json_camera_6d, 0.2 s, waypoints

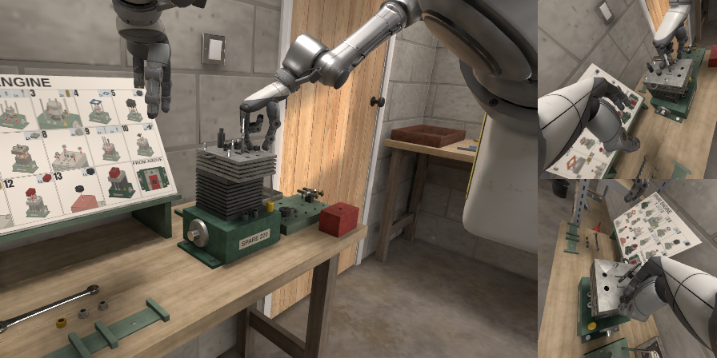R -26 -81 825, -5 95 30, -98 0 -18, 9, tips 16 33 134, 16 68 135, 7 48 74, -11 44 68. L -189 -124 599, -6 95 29, 20 30 -93, 66, tips 12 -10 134, 26 -92 135, 7 -92 135, -11 -44 71. Base. Camera 422, 6 -95 -29
{"right": {"position": [-0.026, -0.081, 0.825], "rotation": [0.176, 0.303, -0.937, -0.983, 0.004, -0.183], "gripper": 0.009, "thumb": [0.016, 0.033, 0.134], "index": [0.016, 0.068, 0.135], "middle": [0.007, 0.048, 0.074], "ring": [-0.011, 0.044, 0.068]}, "left": {"position": [-0.189, -0.124, 0.599], "rotation": [0.978, 0.001, 0.208, 0.198, 0.301, -0.933], "gripper": 0.066, "thumb": [0.012, -0.010, 0.134], "index": [0.026, -0.092, 0.135], "middle": [0.007, -0.092, 0.135], "ring": [-0.011, -0.044, 0.071]}, "base": [0.000, 0.000, 0.000]}

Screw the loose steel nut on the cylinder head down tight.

{"right": {"position": [-0.027, -0.082, 0.825], "rotation": [0.229, 0.298, -0.927, -0.972, 0.009, -0.237], "gripper": 0.002, "thumb": [0.017, 0.038, 0.134], "index": [0.017, 0.065, 0.135], "middle": [0.006, 0.047, 0.081], "ring": [-0.011, 0.044, 0.071]}, "left": {"position": [-0.190, -0.123, 0.598], "rotation": [0.978, 0.002, 0.206, 0.196, 0.299, -0.934], "gripper": 0.066, "thumb": [0.012, -0.010, 0.134], "index": [0.026, -0.091, 0.135], "middle": [0.007, -0.092, 0.135], "ring": [-0.011, -0.043, 0.071]}, "base": [0.000, 0.000, -0.001]}
